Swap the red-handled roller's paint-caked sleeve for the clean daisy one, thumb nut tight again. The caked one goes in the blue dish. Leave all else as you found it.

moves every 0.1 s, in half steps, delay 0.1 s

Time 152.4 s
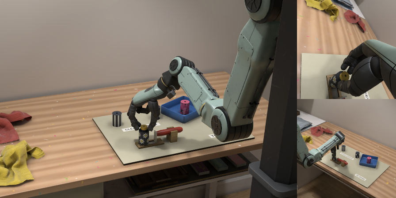C525 R502710644499600501400499506028t520533649i531580650m508580649r487548580e564661565

R501500502499426498500
R500500500499426498500
R498500501499426498500
R500500500499424498500
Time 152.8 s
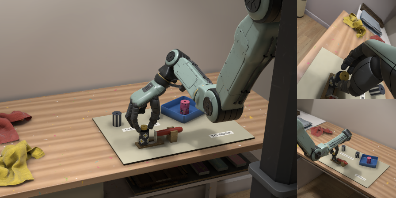C525 R502710645499600501413500451028t520533649i531580650m508580649r487548580e558653581

R500498500499424498500
R500498500499426498500
R500498500499426498500
R499500498500426497500
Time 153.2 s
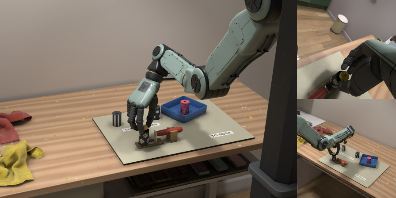C525 R502710645499600500447500415028t520533649i531580650m508580649r487548580e549640596

R500498500502426499500
R500498500500426500500
R500498500499436498500
R500498500500454497500
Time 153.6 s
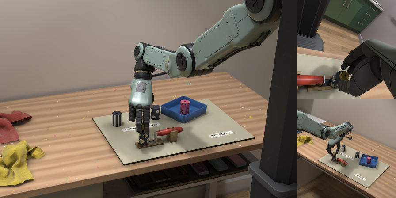C525 R502710645499600500498499400028t520533649i531580650m508580649r487548580e537627604

R500498500502472499500
hold
hold
hold
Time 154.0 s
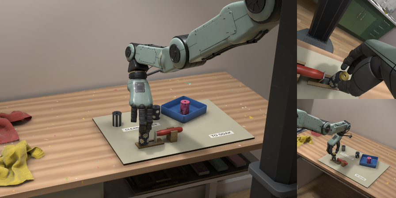C525 R502709645499600500510500401028t520533649i531580650m508580649r487548580e535624605

Rt500503500i499497500m500499501
Rt500506500i499494500m500496501
Rt500506500i500494500m500495500
Rt500501500i500494500m500494500
R500500500500502500500t500500499i500499499m500494499
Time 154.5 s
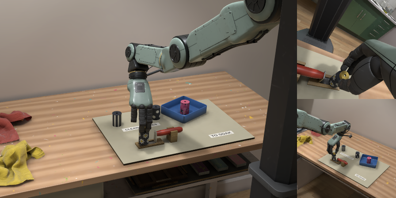C525 R502710645499600500510500400020t520536649i531575651m508575650r487548580e535624605

R500500500500506500500m500498499
R500500500500524500500t500508498i500496499r500500499
R500500500500546500500t501512498i499494499m500499499r500500496
R500500500500560500500t501509498i499495499
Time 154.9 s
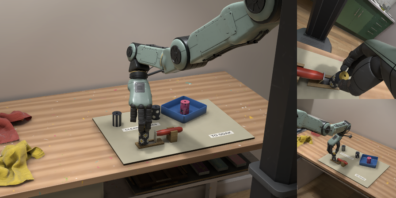C525 R502710645500600500496500400018t519536649i531574650m508574650r487548579e539629603

R502500499500570500500t502508498i499495499m500497499r500500496
R502500499500574500500t502509498m500496499r500500497
R500500500501574502500t502510498i499494499r500500497
R500502500500574503500t502511498i499493498m500496498r500500497
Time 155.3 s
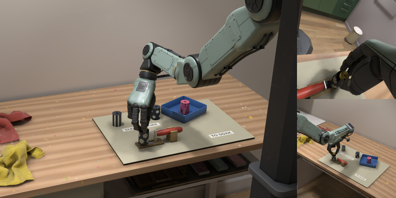C525 R502709645501600500446501416017t519537649i531574651m508574650r487549574e550642594

R500502500500576503500r500501497
R500500500500576500500t503511497r500501497
R500500500500574500500r500501497
R500502500501574502500
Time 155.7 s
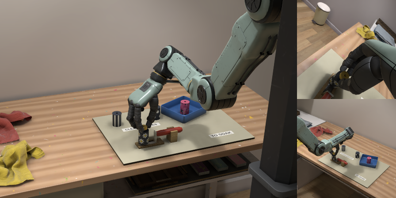C525 R502709645500600499409500458017t519537649i531573650m508574650r487550570e558653580

R500502500501574502500r500501498
R502500499503574500500
R499500498502574499500m500496499r499502499
R499500498500572500500
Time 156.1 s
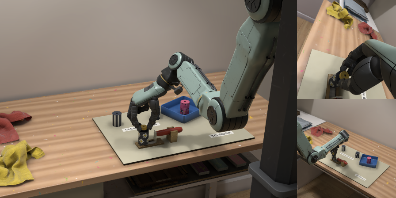C525 R502710645500600500401500514017t519538649i531573650m508574649r487551568e564661564

R500502500501568502500
R500502500503566500500
R500500500502564499500
R500500500502560499500
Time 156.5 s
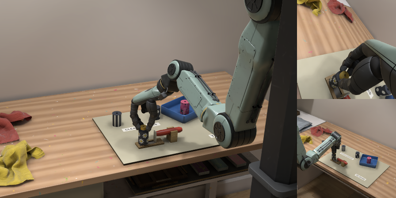C525 R502710645499600500421500561017t519538649i531573650m508574650r486552567e566664552

R500502500502558499500
R500502500500558500500
R500500500500558500500
R500500500500558497500
